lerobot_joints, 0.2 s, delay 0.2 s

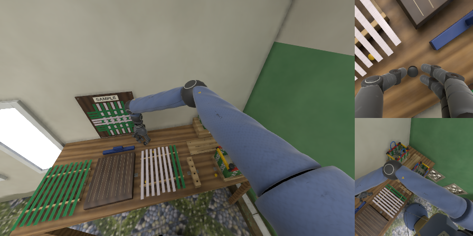R joints 88 -15 -118 63 -64 11 106, 760 306 45, 0 0 -100, 44 90 0, 32, tips 0 -29 177, 15 26 178, -15 26 178. Torso joints 805. Base. Camera 143 3 830, 76 3 -65, 4 -100 0
{"j1.pos": 88.4, "j2.pos": -14.8, "j3.pos": -117.8, "j4.pos": 62.8, "j5.pos": -64.4, "j6.pos": 10.6, "j7.pos": 106.3, "grip.pos": 21, "thumb_x.pos": 0.0, "thumb_y.pos": -28.6, "thumb_z.pos": 177.0, "index_x.pos": 15.2, "index_y.pos": 26.5, "index_z.pos": 178.1, "middle_x.pos": -15.2, "middle_y.pos": 26.1, "middle_z.pos": 178.1, "t1.pos": 804.6, "forward.pos": 0.0, "left.pos": 0.0, "turn_left.pos": 0.0}

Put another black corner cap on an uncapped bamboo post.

{"j1.pos": 88.3, "j2.pos": -14.6, "j3.pos": -117.9, "j4.pos": 62.8, "j5.pos": -64.3, "j6.pos": 10.6, "j7.pos": 106.1, "grip.pos": 24, "thumb_x.pos": 0.0, "thumb_y.pos": -30.5, "thumb_z.pos": 176.9, "index_x.pos": 15.2, "index_y.pos": 28.9, "index_z.pos": 178.1, "middle_x.pos": -15.2, "middle_y.pos": 28.6, "middle_z.pos": 178.1, "t1.pos": 804.5, "forward.pos": 0.0, "left.pos": 0.0, "turn_left.pos": 0.0}
